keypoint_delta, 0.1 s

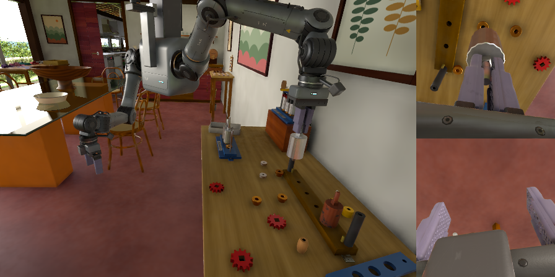R -496 519 833, 0 100 0, -73 0 68, 94. L 282 213 592, 0 100 0, -99 0 -12, 11. Base. Camera 1303, 1 40 92, 100 -4 0

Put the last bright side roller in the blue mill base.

R499501503500500501500499501 L499500503511500501489500498 B487469500
